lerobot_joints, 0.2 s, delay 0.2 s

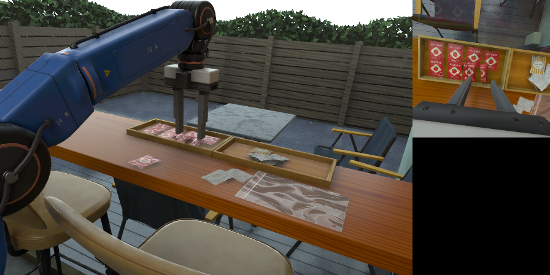R joints -39 20 51 0 106 -5, 816 364 47, 3 3 -100, 68 -73 0, 56. Camera 616 -349 304, 31 89 -34, 95 -31 6
{"j1.pos": -38.5, "j2.pos": 19.9, "j3.pos": 51.3, "j4.pos": 0.1, "j5.pos": 106.4, "j6.pos": -4.6, "grip.pos": 44}

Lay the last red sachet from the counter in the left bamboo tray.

{"j1.pos": -40.4, "j2.pos": 9.2, "j3.pos": 66.0, "j4.pos": -0.2, "j5.pos": 104.1, "j6.pos": 4.3, "grip.pos": 47}
